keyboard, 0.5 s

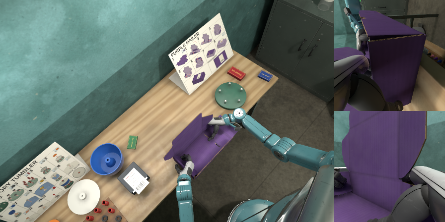R 63 1239 471, -58 58 -57, -81 -45 38, 68, tips 24 8 124, 21 93 126, 4 89 126. L -73 1225 314, -55 65 53, -70 0 -72, 34, tips 16 -27 123, 21 -76 125, 4 -76 124. Base. Camera 2067, -10 89 45, 99 11 0

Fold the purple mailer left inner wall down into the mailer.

R> z4 L> r2 x32 thumb 1 -11 -3 index -1 10 -2 middle 0 7 -1
